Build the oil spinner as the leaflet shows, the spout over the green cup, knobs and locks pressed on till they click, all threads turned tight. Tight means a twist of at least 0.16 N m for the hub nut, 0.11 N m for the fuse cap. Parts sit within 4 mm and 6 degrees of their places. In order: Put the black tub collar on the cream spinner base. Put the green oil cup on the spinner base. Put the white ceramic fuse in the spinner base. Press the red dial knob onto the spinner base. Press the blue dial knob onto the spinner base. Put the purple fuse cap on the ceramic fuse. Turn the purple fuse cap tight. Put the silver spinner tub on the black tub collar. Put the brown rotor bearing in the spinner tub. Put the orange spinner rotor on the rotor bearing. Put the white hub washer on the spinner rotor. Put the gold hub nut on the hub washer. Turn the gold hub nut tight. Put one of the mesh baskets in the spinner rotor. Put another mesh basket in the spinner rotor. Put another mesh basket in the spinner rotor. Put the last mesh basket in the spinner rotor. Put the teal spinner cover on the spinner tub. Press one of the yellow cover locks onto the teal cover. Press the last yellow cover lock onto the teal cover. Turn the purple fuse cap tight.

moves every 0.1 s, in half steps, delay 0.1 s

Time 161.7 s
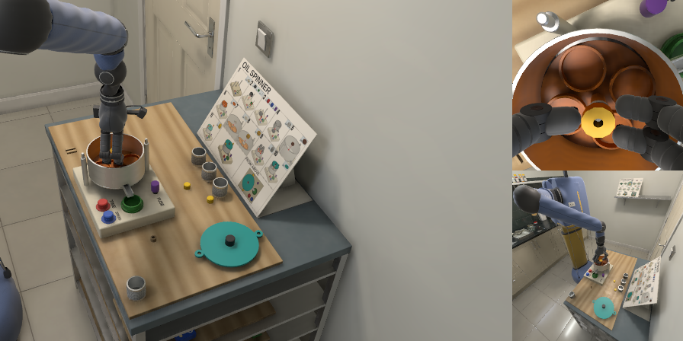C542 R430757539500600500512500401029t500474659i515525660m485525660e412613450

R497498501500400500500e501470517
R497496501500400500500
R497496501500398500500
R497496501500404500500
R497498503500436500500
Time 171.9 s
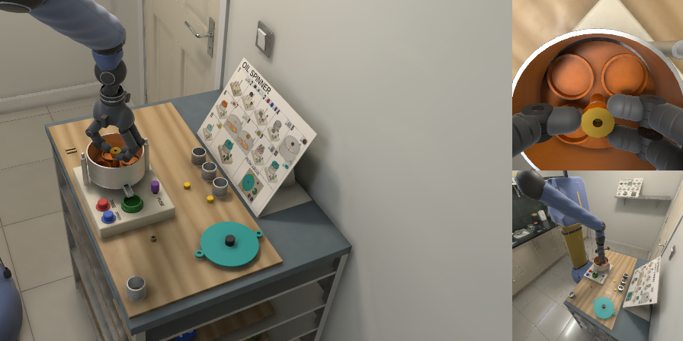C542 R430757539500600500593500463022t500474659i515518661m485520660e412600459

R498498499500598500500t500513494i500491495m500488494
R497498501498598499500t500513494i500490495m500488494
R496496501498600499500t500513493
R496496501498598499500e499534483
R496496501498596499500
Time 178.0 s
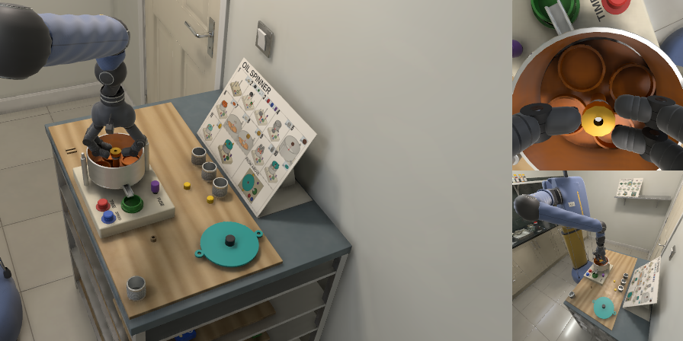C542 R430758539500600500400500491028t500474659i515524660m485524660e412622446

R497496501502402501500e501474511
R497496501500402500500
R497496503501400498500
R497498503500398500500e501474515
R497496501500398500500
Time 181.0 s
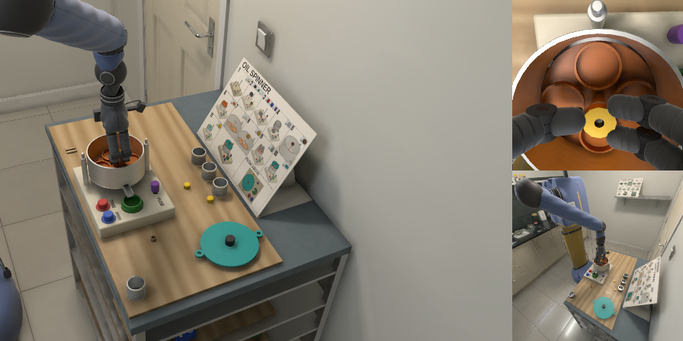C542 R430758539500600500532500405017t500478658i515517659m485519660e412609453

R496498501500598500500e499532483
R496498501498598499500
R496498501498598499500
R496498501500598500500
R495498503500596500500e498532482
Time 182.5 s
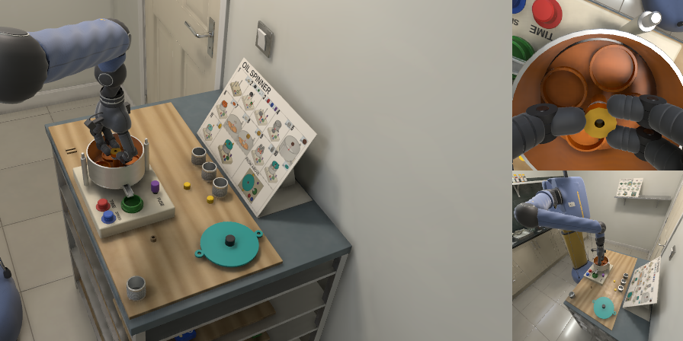C542 R430758539500600501433500574017t500478658i515517659m485519660e410632441

R498498506500596500500
R499498504500598500500e497524495
R499498504498598499500
R499498504498598499500
R501498504500598500500e496524492
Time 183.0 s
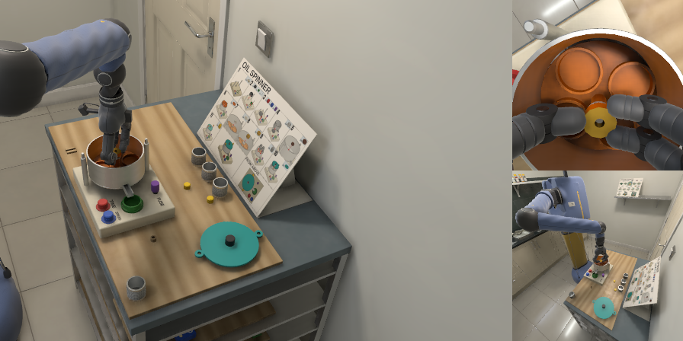C542 R430758539500600500517500599017t500478658i515517659m485519660e410637439

R501498504500598500500
R501498504500598500500
R501498503500598500500e497520497
R499498502498598499500
R499498502498590499500
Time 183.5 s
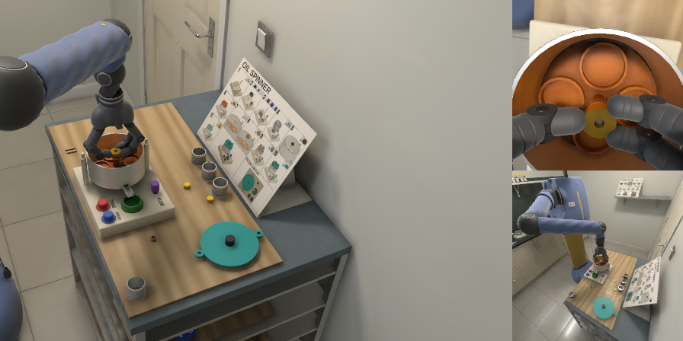C542 R430758539500600500589500546017t500478658i515517659m485519660e409643438

R501498503500558500500
R500498500
R500498500500504500500
hold
hold
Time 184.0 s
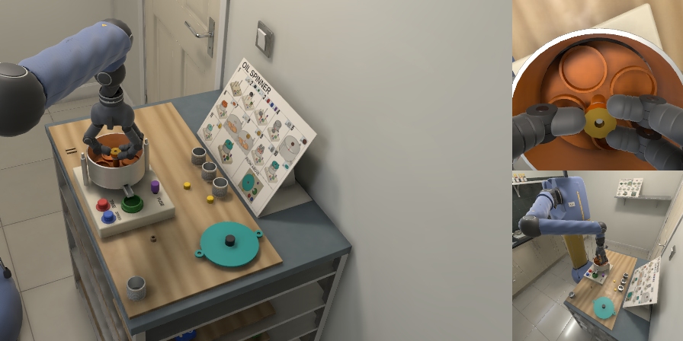C542 R430758539500600500600500504017t500478658i515517659m485519660e408646438

R497498501500500500500
hold
hold
hold
R497496501500500500500
hold
R497498501
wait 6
R499498502500494500500t500507497i500494498m500493497e501490498
R500498500500484500500t500501500i500499500m500499500e502482501
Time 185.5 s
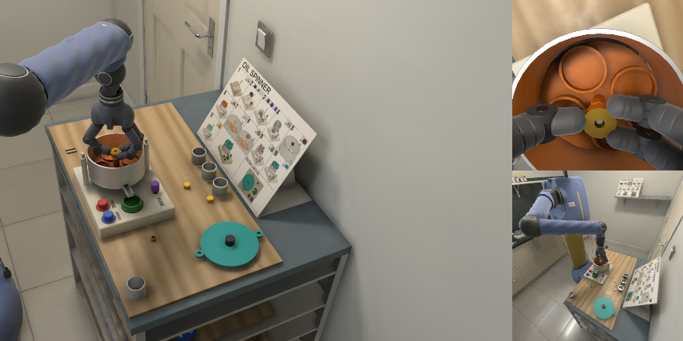C542 R430758539500600500600500504017t500478658i515517659m485519660e408646438

R500498500500474500500t500499500i500501500m500501500
R500498500500462500500t500498500i500502500m500503500
R500498500502438501500t500497499i500504499m500504499e499488496
R497498501502416501500m500504500
R497496501500406500500t500498499i500503500
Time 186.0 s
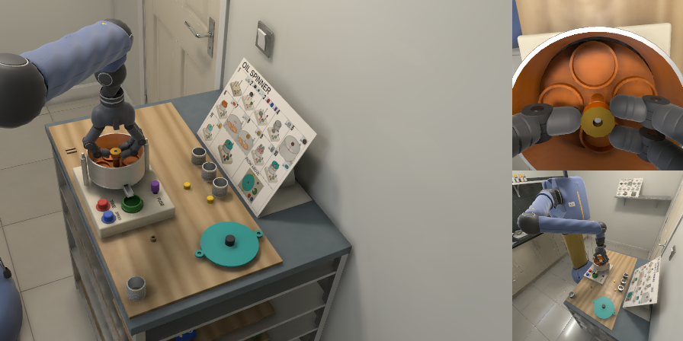C542 R430758539500600500590500543025t500474658i515520659m485522660e409642438

R497496503500404500500t500499500i500503500e504482508
R499496504500402500500t500501500
R499498504500402500500i500502501e503478505
R497500501500404500500
R497496501500404500500
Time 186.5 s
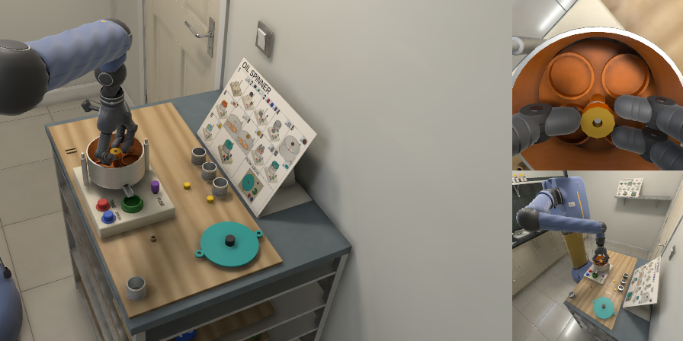C542 R430758539500600500523500597028t500474658i515524660m485524660e410636440

R497496501502402501500
R499496504502404501500t500500501e503474505
R499496502500402500500
R499496504500404500500
R497498501500402500500e502480507
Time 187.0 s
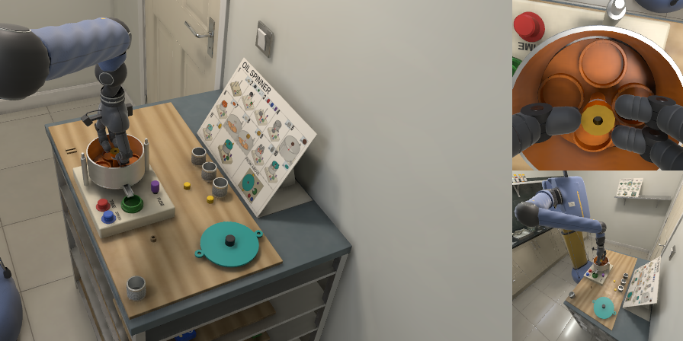C542 R430758539500600500438500578028t500474659i515524660m485524660e411630442

R497496501501402498500
R497498501500402500500e503472509
R497496501500404500500
R497496503500402500500
R495500503500404500500e501478509
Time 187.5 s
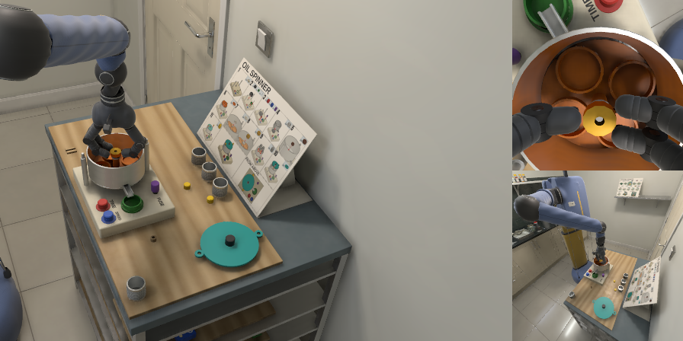C542 R430758539500600500400500499028t500474659i515524660m485524660e412623445

R499496504502404501500
R497496501500402500500
R497496501500402500500e502472513
R497498503500400500500
R497498503502400501500e501474515
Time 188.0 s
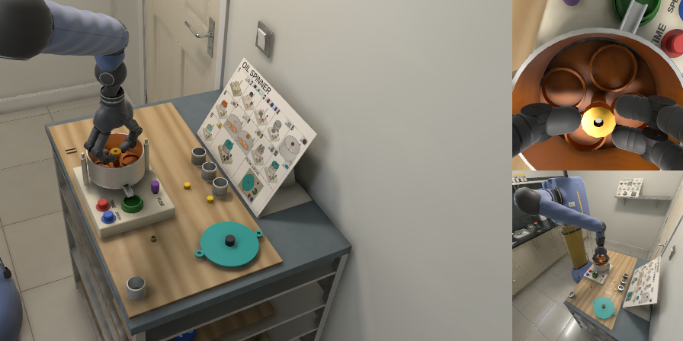C542 R430758539500600500439500421028t500474659i515524660m485524660e412616449

R497496501502398501500
R497496501500398500500
R497496501501398498500e501470523
R497498503500398500500
R497496503500400500500
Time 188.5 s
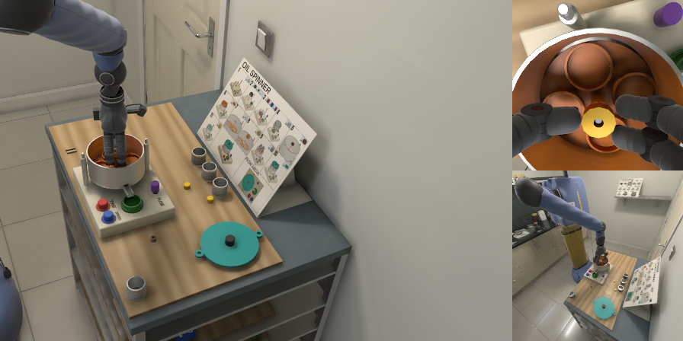C542 R430758539500600500529500404028t500474659i515524660m485524660e412607454

R497496503502400501500e499472521
R498496499502398501500
R498496499500398500500
R497498501500414500500
R499498504500454500500
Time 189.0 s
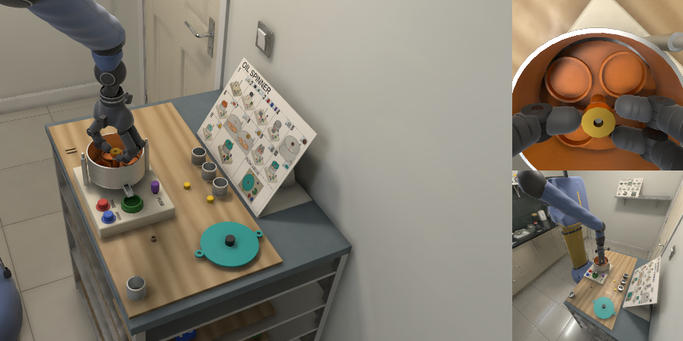C542 R430758539500600500594500466028t500474659i515524660m485524660e412599461

R497498501500486500500
hold
hold
R497498501500502500500i500495500m500495500
R497498503500504500500
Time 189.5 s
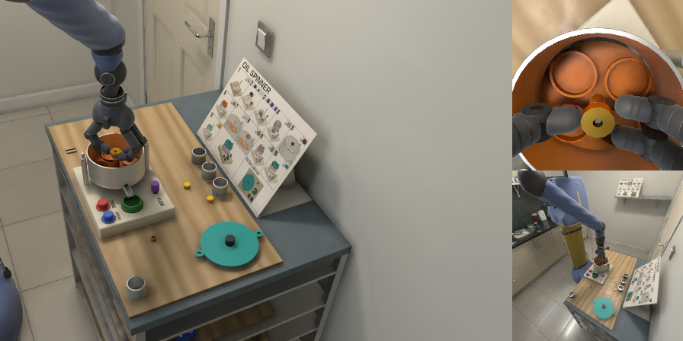C542 R430758539500600500598500478028t500474659i515524660m485524660e412597462

R497498503500508500500i500495500m500495500
R497496501500510500500i500495500m500499500e501518485
R497496501500518500500i500495500e501522484
R497498501500530500500i500498500
R497498501498558499500t500506497i500496498m500495498
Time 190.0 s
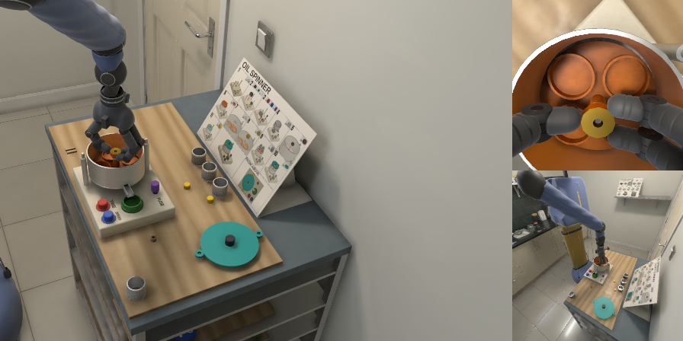C542 R430758539500600500594501467023t500474659i515517661m485520660e412599460

R497498501498586499500t500512494i500493495m500491495
R497498503498600499500t500515492i500489493m500488494
R497496501500604500500i500489494e500536475
R497496501501602498500t500514494i500488495m500487495
R496496501499600497500
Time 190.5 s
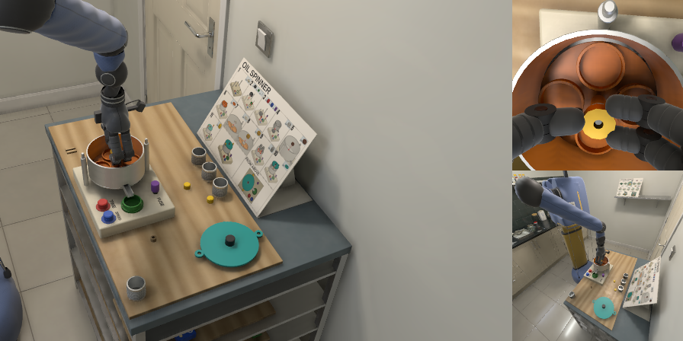C542 R430758539500600500540500408017t500478657i515516659m485518659e412607454

R496496501498598499500i500489495
R496498501500596500500e499532483
R495498503500598500500
R495498503500598500500
R495496503500598500500e498532482
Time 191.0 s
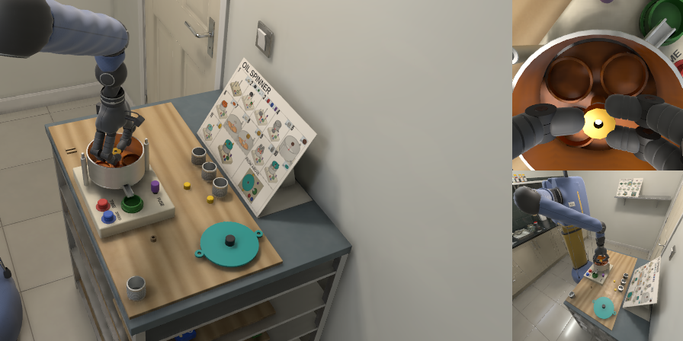C542 R431758539500600500452500412017t500478658i515516660m485518660e412615449

R495498503498598499500
R494498504498598499500
R494496504498598499500e498532487
R494498504500600500500
R496498507500592500500i500492496m500485493e498528493
